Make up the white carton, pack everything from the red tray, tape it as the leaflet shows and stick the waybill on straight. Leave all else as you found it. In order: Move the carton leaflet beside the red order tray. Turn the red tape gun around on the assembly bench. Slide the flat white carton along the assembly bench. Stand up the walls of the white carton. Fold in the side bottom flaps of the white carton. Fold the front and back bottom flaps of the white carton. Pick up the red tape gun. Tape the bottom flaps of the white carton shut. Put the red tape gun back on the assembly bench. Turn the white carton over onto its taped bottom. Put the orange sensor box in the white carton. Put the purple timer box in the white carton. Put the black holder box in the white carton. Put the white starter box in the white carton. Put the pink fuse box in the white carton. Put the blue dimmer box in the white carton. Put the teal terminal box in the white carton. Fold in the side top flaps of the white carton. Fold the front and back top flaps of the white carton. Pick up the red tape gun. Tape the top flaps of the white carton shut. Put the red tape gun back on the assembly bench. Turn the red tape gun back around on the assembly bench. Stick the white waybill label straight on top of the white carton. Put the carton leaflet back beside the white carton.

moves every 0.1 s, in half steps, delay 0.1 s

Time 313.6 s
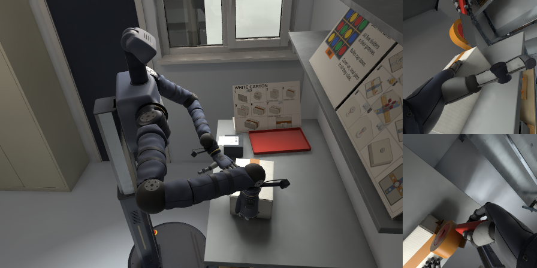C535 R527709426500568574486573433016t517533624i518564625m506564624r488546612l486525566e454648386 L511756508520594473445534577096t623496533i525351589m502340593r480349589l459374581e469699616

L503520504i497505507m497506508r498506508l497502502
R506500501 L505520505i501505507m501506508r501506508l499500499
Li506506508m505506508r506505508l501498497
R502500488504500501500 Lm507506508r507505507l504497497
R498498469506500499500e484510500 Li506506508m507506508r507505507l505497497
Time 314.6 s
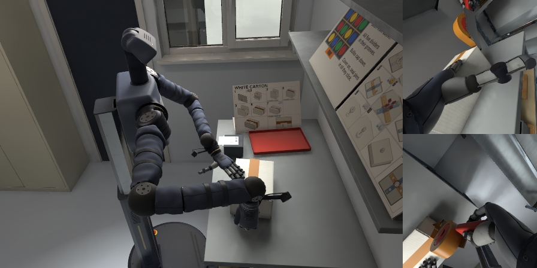C535 R525708414501563577487577437016t517533624i518564625m506564624r488546612l486525566e448650385 L512755509520594473445534576096t623496533i529351590m507340594r484350591l462374582e470699616

R493492459 Li493505507m493506508r494506508l496499498
R496496469 Li493505507m493506508r494506508l496499498
Li496505507m496506508r497506508l496499498
Li500505507m500506508r501505507l501500500
Li505505507m505506508r505505507l503500501
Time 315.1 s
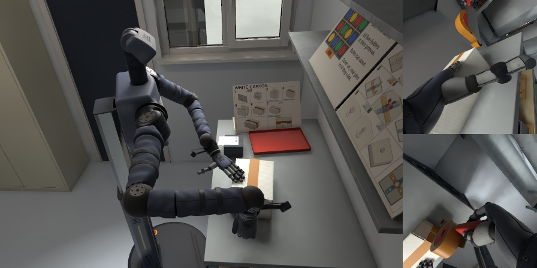C535 R524707408501562578488578438016t517533624i518564625m506564624r488546612l486525566e446650385 L511755508520594473446534577096t623496533i523351590m500340594r478350591l456373580e470699616

R506500501504500501500 Li506505507m507506508r507504506l504501502
Li506505507m507506508r507505506l503502503
R502494498 L500510502i506505507m507506508r507505507
R501476496502500498500 L494478501i504505507m504506508r505506507l501502503
R501458494 L489444505511498509500i501505506m501506508r501506507l500503504
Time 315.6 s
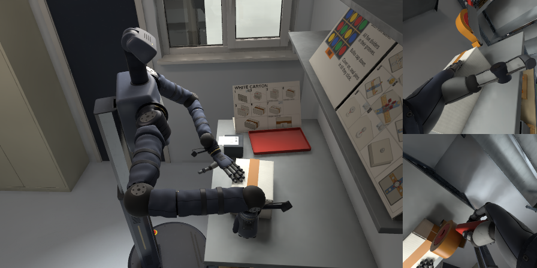C535 R524706409501562579488578439016t517533624i518564625m506564624r488546612l486525566e446650385 L512754509519595474445533577096t623496533i530353592m508342596r485351593l461375583e471697617

R499450496 L490418515i497501502m497506508r496505505l500502502e538442521
R496454498502498498500 L494408533i495499499m495502502l500499499e529430538
R496472499 L498414564i496501500m496499499r497499499l500499499e508422562
R498490502e500506500 L503420589i498500500m498497497e488414581
L505424599i500501500m500497496l500499499e473406587
